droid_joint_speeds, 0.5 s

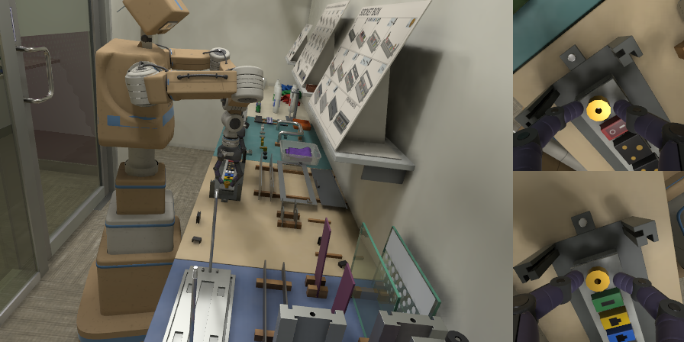R joints 103 20 -118 120 -64 -2 42, 315 -180 53, 1 0 -100, -81 59 0, 29, tips 0 -23 146, 0 22 146. L joints 98 4 -113 87 -68 8 -54, 389 95 52, -1 0 -100, 67 -74 0, 29, tips 0 23 146, 0 -23 147. Torso joints 471. Base. Camera 76 -1330 627, 26 88 -40, 96 -24 12

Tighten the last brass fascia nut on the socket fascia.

[0.12, -0.05, -0.14, 0.02, 0.15, 0.04, -1.90, 0.77, 0.000, 0.000, 0.000, 0.000, 0.000, 0.000, -0.01, 0.02, 0.04, 0.02, -0.03, -0.03, 1.96, 0.77, 0.000, 0.000, 0.000, 0.000, 0.000, 0.000, -0.004, 0.000, 0.000, 0.000]
